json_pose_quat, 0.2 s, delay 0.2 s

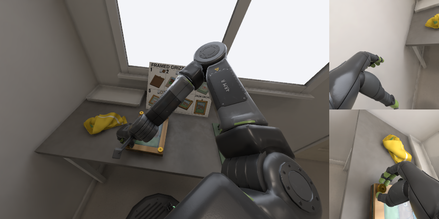R 397 -80 50, 0 0 -100, 93 36 0, 22, tips 15 28 125, 24 64 125, 6 64 125, -10 40 66, -22 39 60. L 298 408 348, 0 0 -100, -100 0 0, 96, tips 15 12 123, 21 -106 124, 4 -106 125, -13 -107 122, -28 -104 102. Base. Head -36 41. Camera 108 -48 541, 55 -45 -71, -59 -81 6
{"right": {"position": [0.397, -0.080, 0.050], "rotation": [0.000, -0.567, -0.824, -0.001], "gripper": 0.022, "thumb": [0.015, 0.028, 0.125], "index": [0.024, 0.064, 0.125], "middle": [0.006, 0.064, 0.125], "ring": [-0.010, 0.040, 0.066], "little": [-0.022, 0.039, 0.060]}, "left": {"position": [0.298, 0.408, 0.348], "rotation": [0.001, 0.707, -0.707, 0.001], "gripper": 0.096, "thumb": [0.015, 0.012, 0.123], "index": [0.021, -0.106, 0.124], "middle": [0.004, -0.106, 0.125], "ring": [-0.013, -0.107, 0.122], "little": [-0.028, -0.104, 0.102]}, "base": [0.000, 0.000, 0.000], "head": [-0.630, 0.707]}

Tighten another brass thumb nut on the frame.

{"right": {"position": [0.398, -0.081, 0.049], "rotation": [0.000, -0.657, -0.754, -0.001], "gripper": 0.004, "thumb": [0.015, 0.033, 0.124], "index": [0.024, 0.059, 0.125], "middle": [0.006, 0.061, 0.125], "little": [-0.021, 0.039, 0.060]}, "left": {"rotation": [0.000, 0.707, -0.707, 0.000]}}
